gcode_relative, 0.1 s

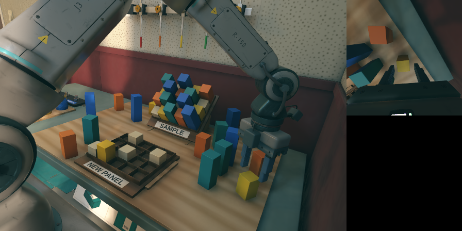R 504 -262 92, 0 0 -100, -52 -85 0, 54. Base. Camera 10 -317 408, 79 49 -38, 55 -83 7

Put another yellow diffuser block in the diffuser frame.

G4 P0
